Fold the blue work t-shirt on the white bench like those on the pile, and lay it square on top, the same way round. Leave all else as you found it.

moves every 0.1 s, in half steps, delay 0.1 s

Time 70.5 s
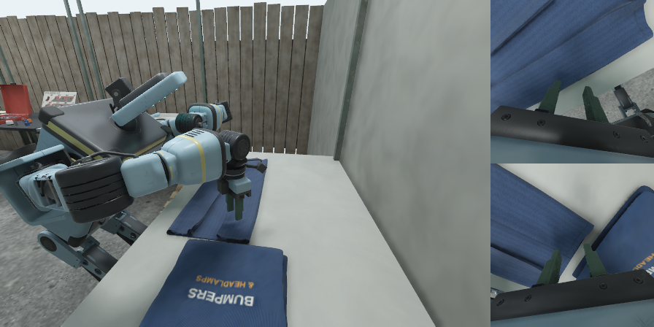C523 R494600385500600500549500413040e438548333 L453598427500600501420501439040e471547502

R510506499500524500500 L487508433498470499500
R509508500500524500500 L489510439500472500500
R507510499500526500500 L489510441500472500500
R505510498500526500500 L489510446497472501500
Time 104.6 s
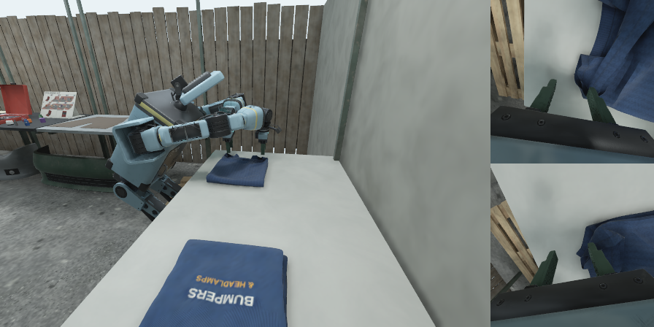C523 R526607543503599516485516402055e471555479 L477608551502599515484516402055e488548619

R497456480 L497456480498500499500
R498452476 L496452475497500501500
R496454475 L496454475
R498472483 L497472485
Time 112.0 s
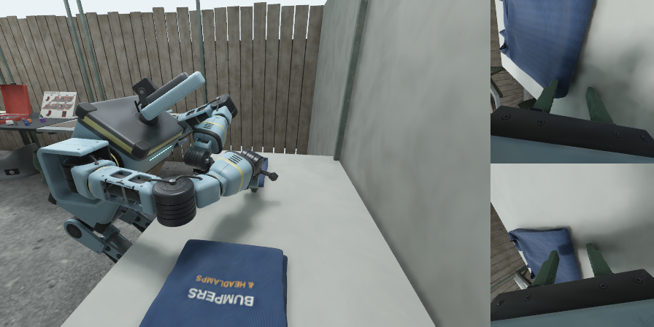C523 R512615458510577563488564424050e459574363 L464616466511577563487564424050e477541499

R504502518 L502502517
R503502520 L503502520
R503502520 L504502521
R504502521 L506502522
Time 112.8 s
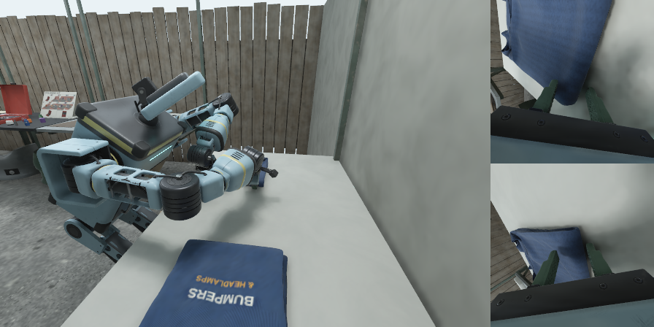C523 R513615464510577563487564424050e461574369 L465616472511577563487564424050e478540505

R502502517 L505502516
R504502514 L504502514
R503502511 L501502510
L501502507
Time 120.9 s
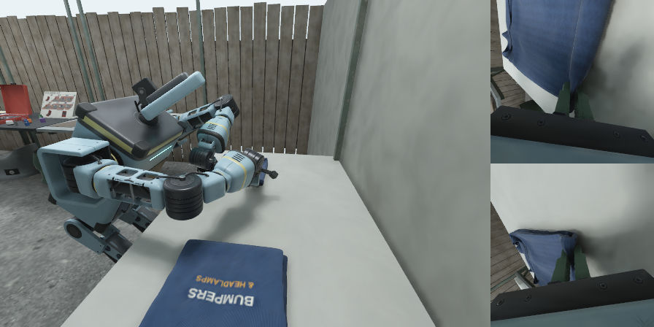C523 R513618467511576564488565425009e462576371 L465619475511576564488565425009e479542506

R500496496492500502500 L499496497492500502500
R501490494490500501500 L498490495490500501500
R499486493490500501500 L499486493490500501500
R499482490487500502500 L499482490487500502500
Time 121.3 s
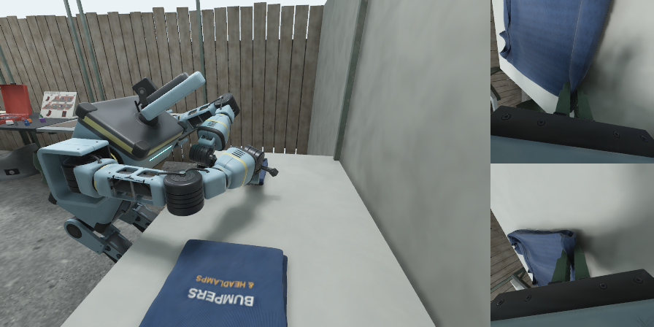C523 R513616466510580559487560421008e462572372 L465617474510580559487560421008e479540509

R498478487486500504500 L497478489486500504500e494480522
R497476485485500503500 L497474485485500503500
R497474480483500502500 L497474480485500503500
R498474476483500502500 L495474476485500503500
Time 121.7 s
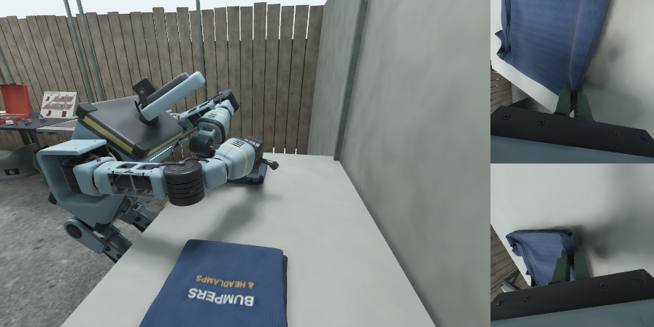C523 R512610463508586550486550415008e463565374 L464611471508586550486551415008e478536513

R497474473483500502500 L494474474483500502500
R496474470482500504500 L494474469482500504500
R495474468482500504500 L495474468482500504500
R495476465483500502500 L495476465482498504500
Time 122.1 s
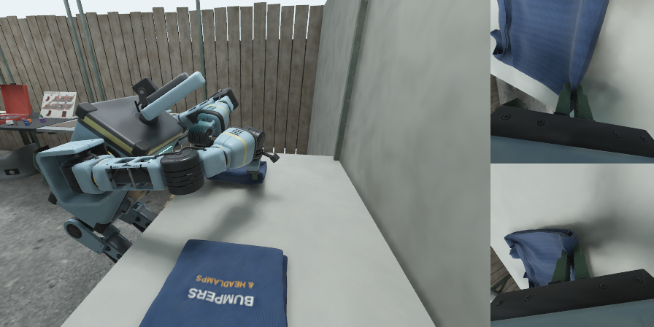C523 R512605457506592540485540410008e462560374 L463606465507591540485540410008e477535515

R496478463485500503500e493466496 L495478465485498503500e499496502
R495482465485500503500 L494482467485500503500e497494498
R495484468485500503500 L493486468485500503500
R496486470487500502500 L494486469487500502500
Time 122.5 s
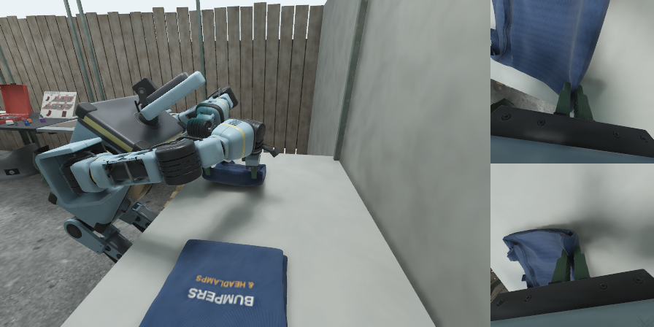C523 R510601450505596529485529406008e461554374 L462602458505596529485529406008e477533516

R497488473490502501500 L497488473490500501500
R498492476490502501500 L497492477492500502500
R496496482492500502500 L496496482492500502500
R498498492
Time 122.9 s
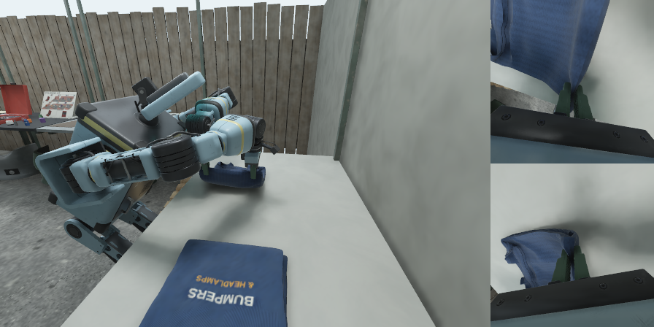C523 R509598444503598521484521404008e460550373 L461599452503598521484521404008e477533515

hold
hold
hold
R502498501 L500498500
R500490500e500496500 L500490500e503502499
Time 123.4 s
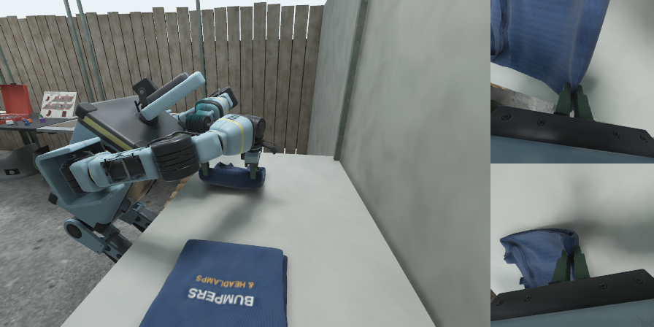C523 R509598443503598521484521403008e460550373 L461599451503598520484521403008e477534515

R500480500e498490499 L500480500e507502499
R500472500e497482501 L500472500e506496501
R500466500498500499500e496476503 L498466499e502488501
R500458500e495470504 L498458499501500498500e500482500
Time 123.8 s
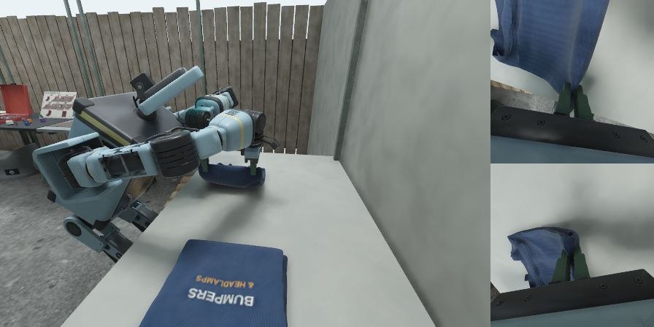C523 R509592443503598520484521403008e459546373 L461593451503598520484521403008e478532515

R500452500e495466504 L500452500e499478502
R500454500e495468504 L500456500e499476502
R500462500e496470503 L500462500e498476503
R502468501e496472503 L500470500e499476502
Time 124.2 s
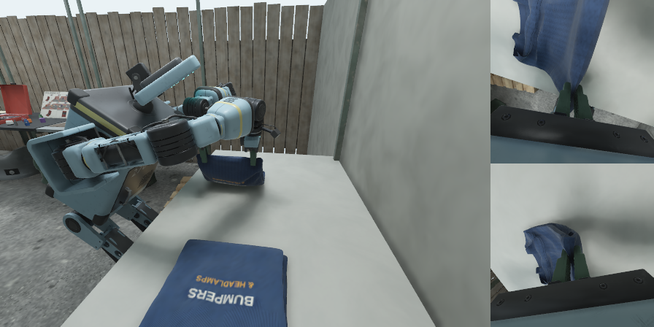C523 R509582443504598520484521403008e458539374 L461583451504598521485521404008e477527515

R500464500e496466503 L500464500e499474502
R500456500501500498500e495460502 L500456500498500499500e498468503
R500456500e494460503 L500456500e496466503
R501460498e495462504 L500460500e496466503
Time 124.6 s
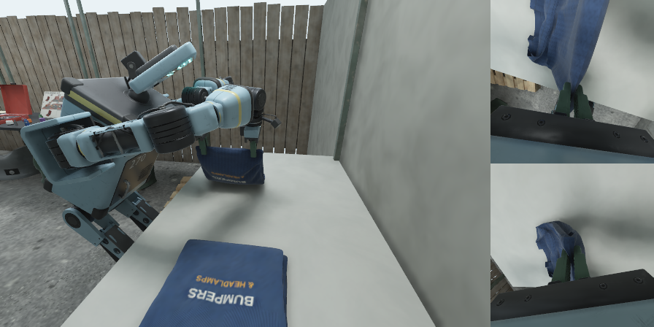C523 R509573443504598521484521404008e457531375 L461574451504598520485521403008e477520515

R500458500498500499500e496462507 L500460500e496466500
R500454500e493458508 L500454500e495464502
R500460500e494462506 L500460500e495468502
R500464500e494466506 L498464499e495470502
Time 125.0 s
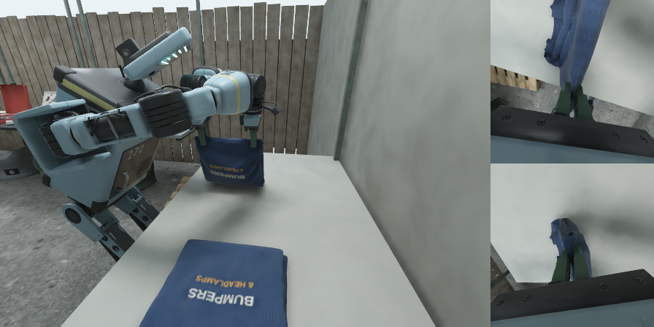C523 R509564443505598520484521403008e456522376 L461565451504598520485521403008e475513516

R500464500e494468506 L498468499e496472500
R500460500e493462505 L500462500e495466502
R500454500e491454508 L500456500e492458502
R500452500e488452509 L499452502498500499500e489456503
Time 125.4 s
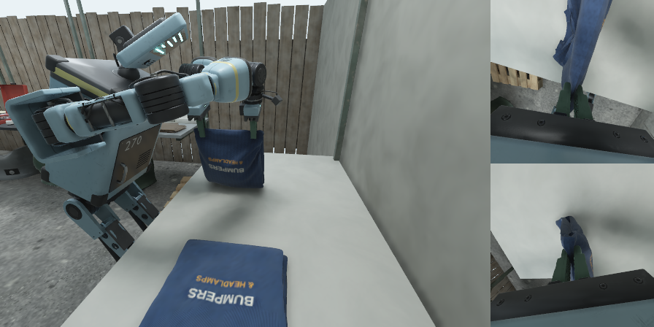C523 R509554443505598520484521403008e454514378 L461556451504598520485521403008e474505516

R500456500e487452511 L497454501e487458502
R500456500e486452513 L498456499e485458503
R500456500499500497500e485454514 L500458500500500500500e484458500
R500454500e482454515 L500456500e481458501
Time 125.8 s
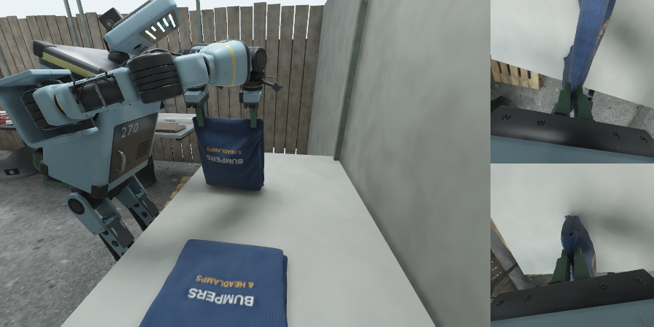C523 R509544443505598520485521403008e451503380 L461546451505598520485521403008e471495517

R500458500500500500500e481456521 L498458499e480462503
R500462500e479460525 L498462499e477466503
R500472500e477464528 L500468500e476470502
R500480500499500502500e475470536 L502476501e471474502
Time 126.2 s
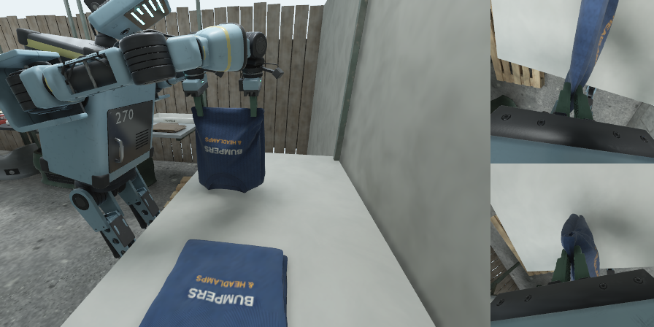C523 R509536443505598520485521403008e446494386 L461538451505598520485521403008e466487517

R502492501e482486531 L502488501501500503500e481492501
R503506499501500503500e492500518 L502500501500500504500e494510499
R503512499e502508505 L500506500e505518498
R503496499 L501496498
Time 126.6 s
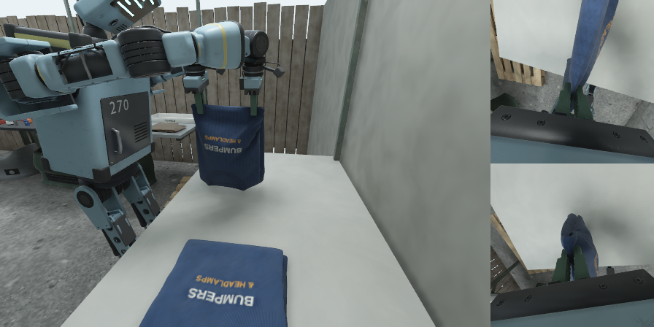C523 R509537443503598521484521404008e444493390 L461537451503598520484521403008e463488517

hold
hold
hold
L500498500
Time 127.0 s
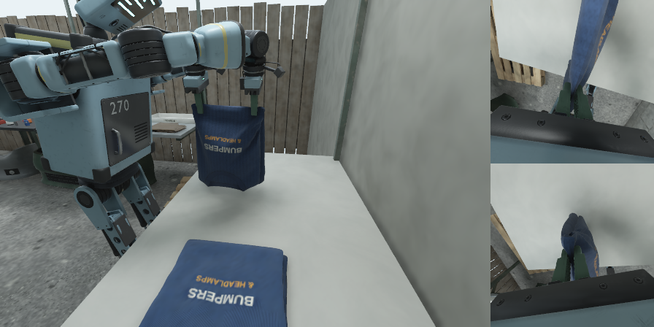C523 R509536443503598521485521403008e444493390 L461537451503598520484521403008e464488517

hold
hold
hold
hold
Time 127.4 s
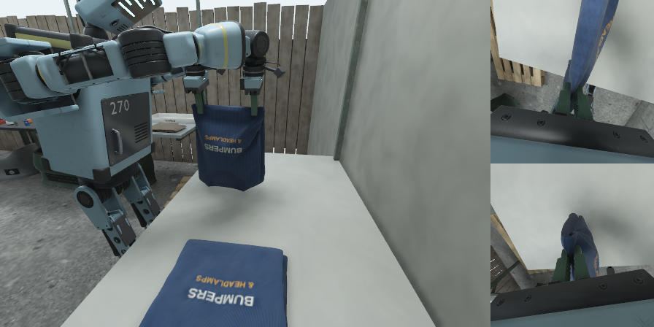C523 R509536443503598521485521403008e444493390 L461537451503598520484521403008e464488517

hold
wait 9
R499496497497500501500 L499496497497500501500e497492501
R498494492495500502500 L497494494495500502500e496484503
R496492491493500501500 L496494491493500501500e495482504
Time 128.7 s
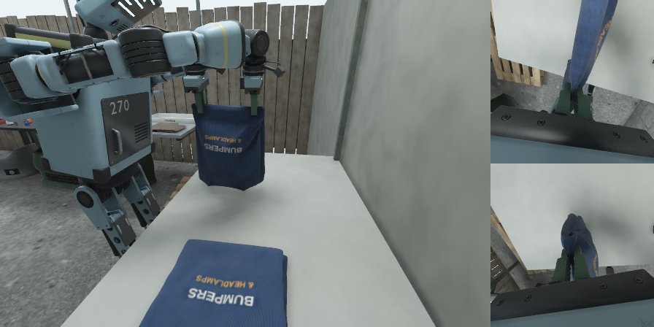C523 R509535443503598519484519403008e444492391 L461536451503598519484519403008e463486517

R497494489490500501500 L497496489492500502500e497486505
R498490487490500501500 L496492486490500501500
R496492486490500501500 L494492485489500503500
R494490483487500502500 L494490483487500502500
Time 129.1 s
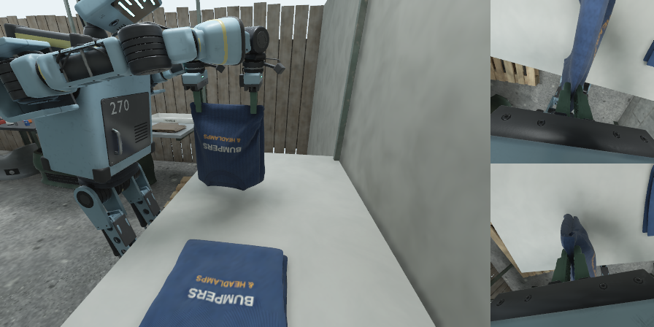C523 R508534440502599512484512402008e444491392 L460535448502599512484512402008e463485518

R493490480487500502500 L493492480487500502500
R493492475487502502500 L492492477487500502500
R492492473486502501500 L491492474485500503500
R492490473483500502500 L491492472485500503500
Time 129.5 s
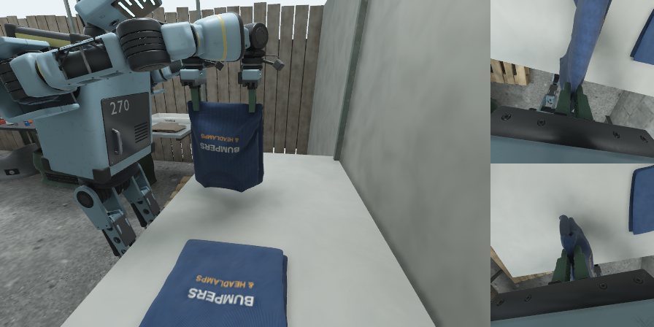C523 R507532435501600502483502401008e443488392 L459533443500600502484502401008e463486519

R490490469483500502500 L489492471485500503500
R488490468485500503500 L486490467483500502500
R488490464484500505500 L486492464483500502500
R488492461482500504500 L486492460482500504500
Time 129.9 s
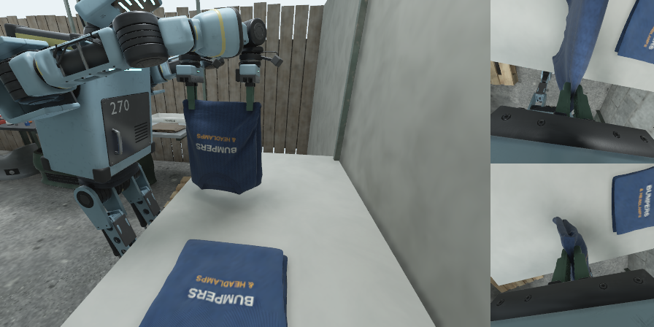C523 R504530428498599490484490402008e443486391 L456532436499599490484490402008e463487518

R487492458480500503500 L487492458482500504500
R484492454480500503500 L483494456480500503500
R483492453480500503500 L483494453479500504500
R484492452480500503500e491480483 L482494451479500504500
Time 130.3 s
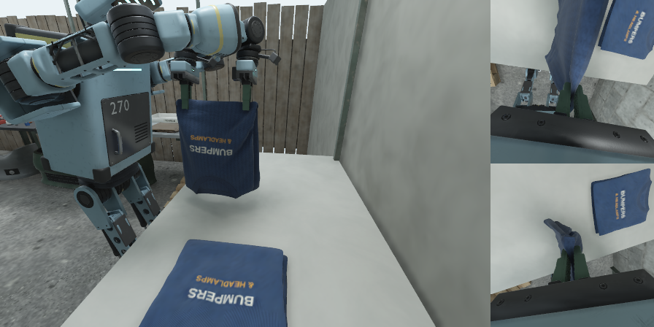C523 R501529418496597476484475404008e441483387 L453530426496597476484475404008e464490515

R483494449479500504500e488472484 L481494448479500504500
R481494448479500504500e486468485 L481494448480500503500e499506481
R480494445479500504500e486470485 L479496447480500503500e497508480
R481490444480500503500e485474482 L480492445477500503500e497512480
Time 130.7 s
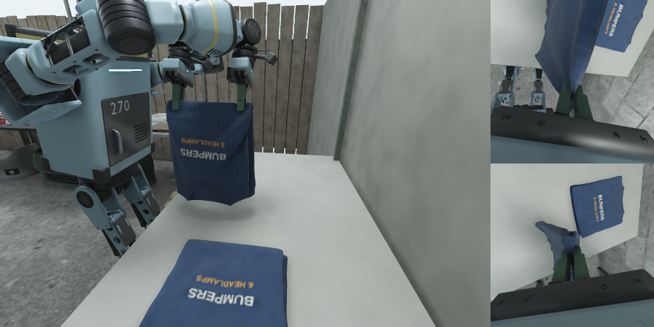C523 R497527406494592461485460409008e438477383 L449529414494592462485461409008e464492511

R480496445480500503500e487478483 L479496444479500504500
R481498444479500504500e486476485 L480498445479500504500
R481496444479500504500e486478485 L480496445479500504500
R480498445479500504500 L479498444479500504500
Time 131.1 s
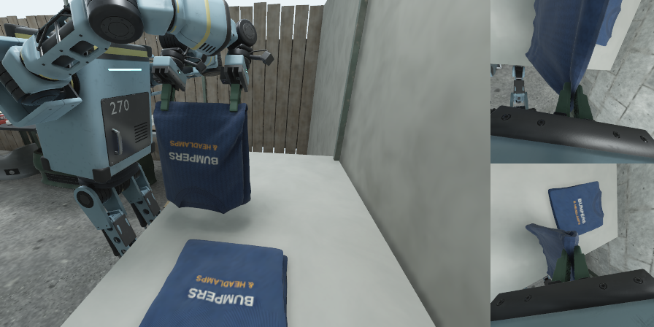C523 R493527394491585448486447416008e435472379 L445528402491585448487447416008e463496505

R480494445480500503500 L479496444480500503500
R480496445480500503500 L480500445480500503500
R482498446480500503500 L479500447480500503500
R483498449482500504500 L482498451480500503500
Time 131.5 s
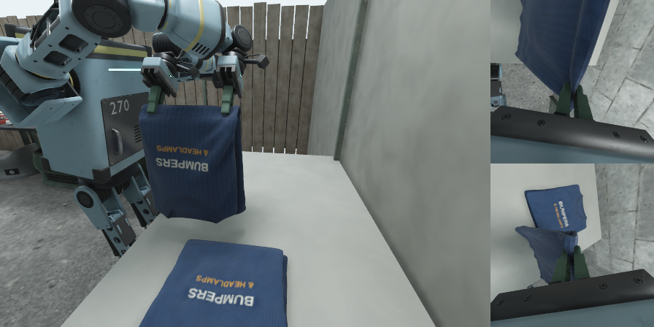C523 R489526383489577437487436424008e433471375 L441528391490577438487437424008e463499501

R484498452483500502500 L482498451482500504500
R483498453483500502500 L484500452482500504500
R484498454483500502500 L484500454483500502500e492514477
R485498457485500503500 L484500459485500503500e491510479
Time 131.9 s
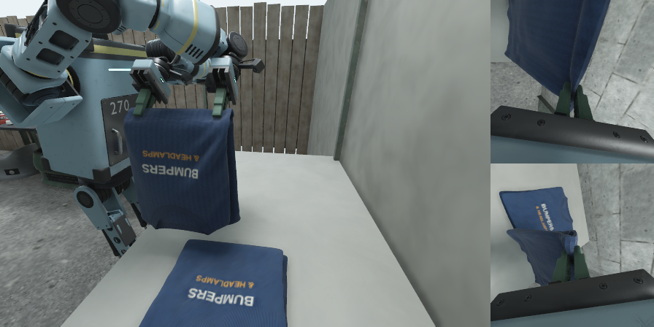C523 R484526371488567427489426434008e431469370 L436528379488567427489426434008e461504494

R487498463485500503500 L485498462485500503500
R487500465486500504500 L486500464485500503500
R489500466487500502500 L489500466487500502500
R490500469488500500500 L490500469487500502500
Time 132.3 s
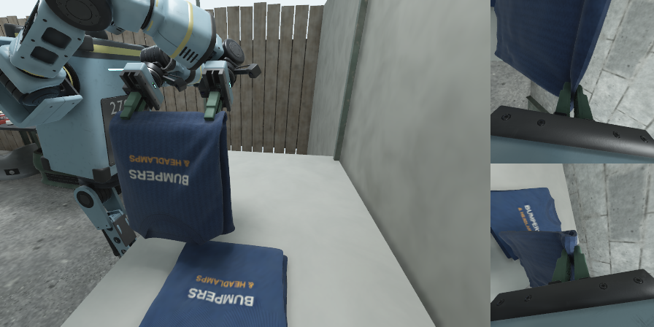C523 R482526363486559420490419442008e429469367 L434528371487559420490419442008e459508489

R491500472488500500500 L489500471487500502500
R491500474489500503500 L490500476490500501500
R492498477492500502500 L491500479492500502500
R495498481493500501500 L492500482492500502500
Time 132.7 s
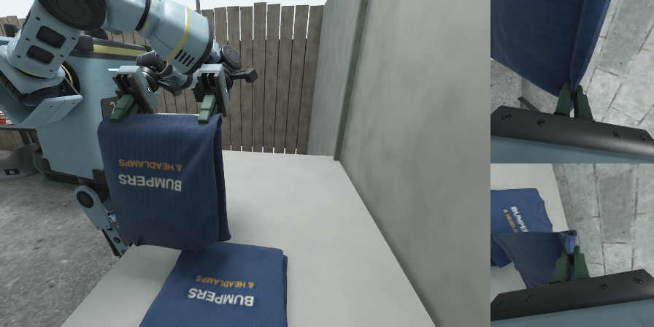C523 R480526358486553416491415448008e428469365 L432528365486553416491415448008e457511486

R494498485493500501500 L494500483493500501500
R498500492
hold
hold
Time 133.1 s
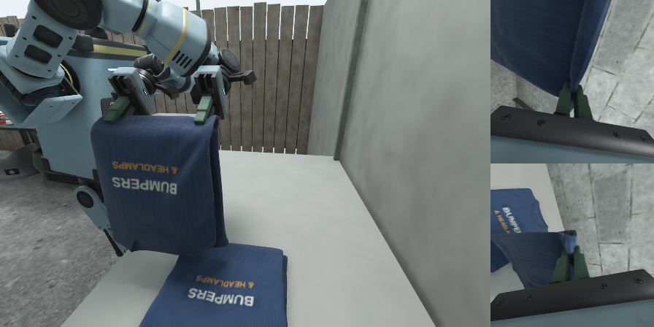C523 R479526355485550415491413451008e428469364 L431528363486550415491414451008e456513484

hold
hold
hold
B502497500
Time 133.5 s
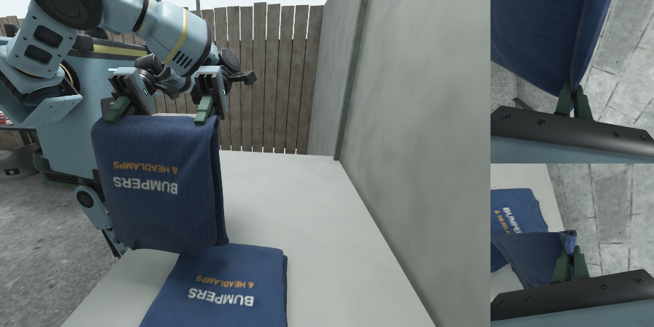C523 R479526355485550415491413451008e428469364 L431528363486550415491414450008e456513484

B504493500
B506488500
B508484500
B511480500
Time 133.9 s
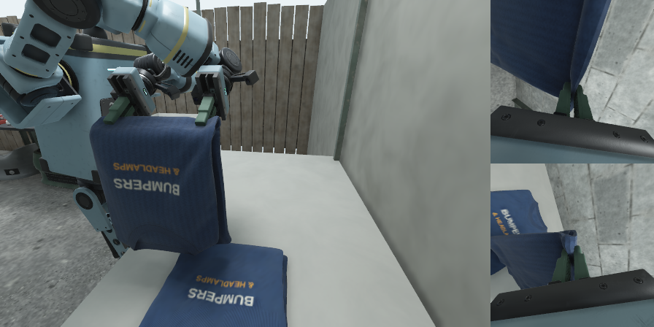C523 R481526351485550415491413451008e430469359 L432528358486550415491414451008e458513479

B513477500
B514473500
R501500498 B516471500
B517468500
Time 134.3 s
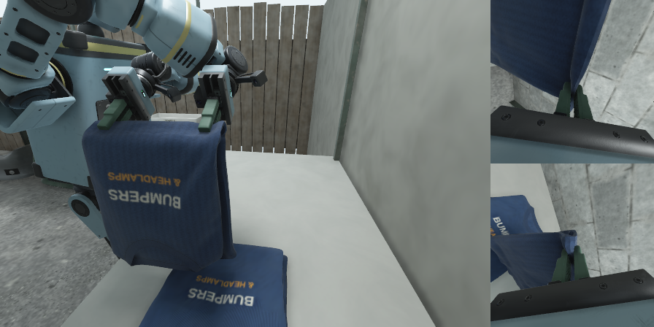C523 R484526340485550415491413451008e433469351 L436528348486550415491414451008e461513471

B518466500
B519465501
B520464501
B520463500
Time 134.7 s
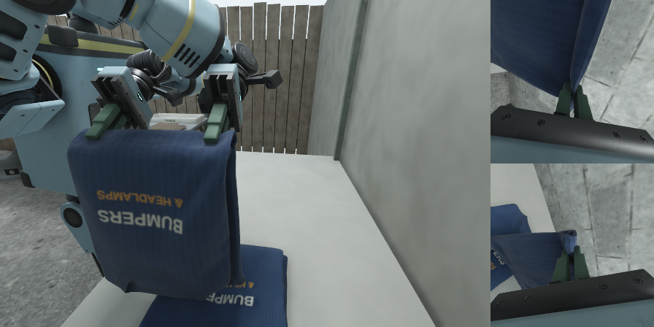C523 R491526322486550415491413451008e440469331 L443528329486550415491414450008e468513451

B520463500
B520463500
B519464500
B519465500
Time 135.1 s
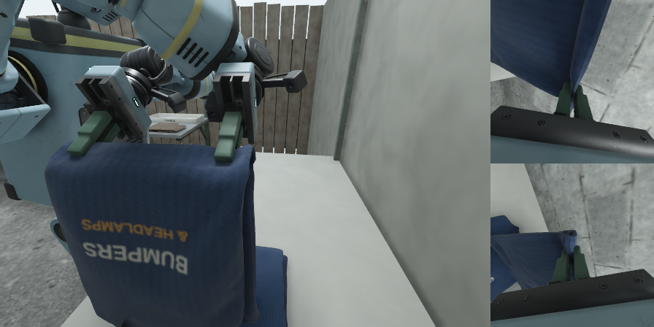C523 R497526304486550415491413451008e446469313 L449528312486550415491414450008e474512433

B518467500
B516469500
B515472500
B514475500
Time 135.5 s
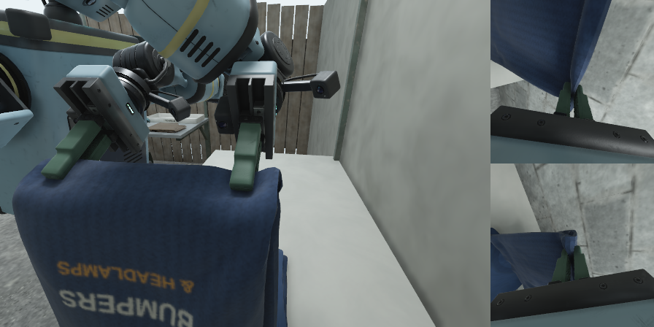C523 R502526289486550415491413451008e451469298 L454528297486550415492414450008e479513418

B512478500
B509482500
B507486500
B505491500
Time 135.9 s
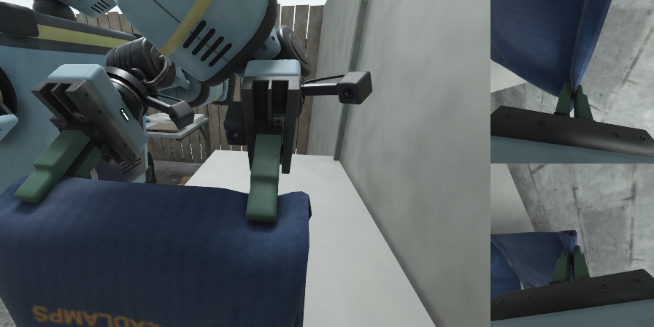C523 R505527280486550415492413451008e454469289 L457528288486550415492414450008e482513409

B503495500
hold
hold
hold
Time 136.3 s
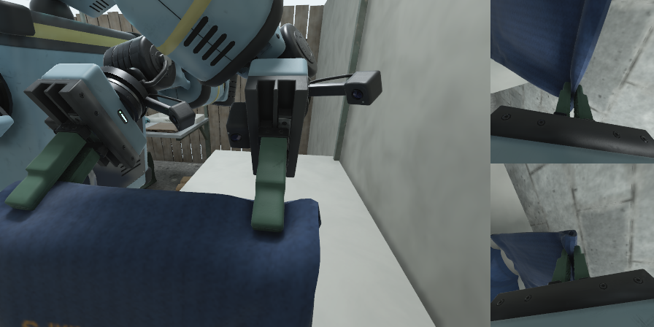C523 R506526279486550415491413451008e454469288 L458528287486550415492414450008e483513408

hold
hold
hold
hold
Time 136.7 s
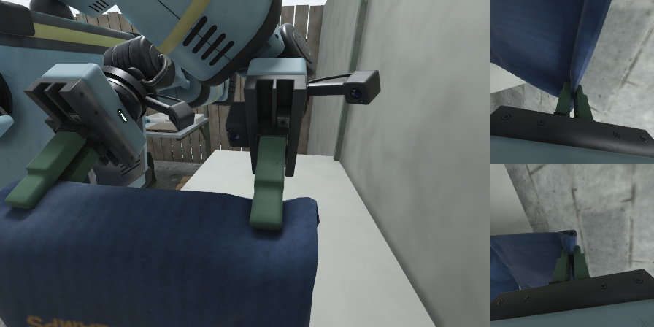C523 R506526279486550415491413451008e454469288 L457528287486550415492414450008e483513408

hold
hold
hold
hold
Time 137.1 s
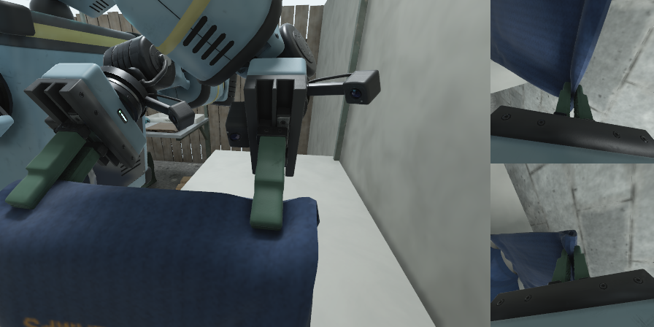C523 R506526279486550415491413451008e454469288 L457528287486550415491414450008e483513408

hold
hold
hold
hold
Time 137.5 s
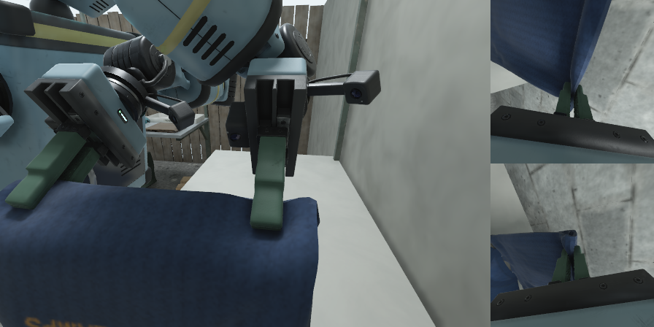C523 R506526279486550415491413451008e454469288 L457528287486550415491414450008e483513408

hold
R500502500 L500502500
R498512499 L498508499
R497522496 L497516498
